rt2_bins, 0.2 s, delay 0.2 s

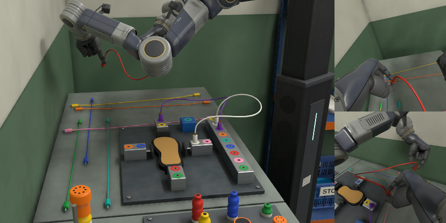R 276 335 233, -52 24 -82, 41 91 0, 2, tips 12 36 124, 16 60 126, 7 45 62, -10 43 56, -22 42 50. L 416 448 234, -11 -42 -90, -96 29 -1, 3, tips 15 -34 124, 16 -58 124, 7 -45 62, -10 -43 56, -22 -42 51. Base. Camera -806 1118 593, 73 -57 -38, -62 -78 0

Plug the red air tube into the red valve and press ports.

0 109 128 125 133 144 151 254 128 128 128 128 128 128 128 128 128 128 128 128 128 128 128 115 131 126 112 133 130 255 128 128 128 128 128 128 128 128 128 128 128 128 128 128 128 128 128 128
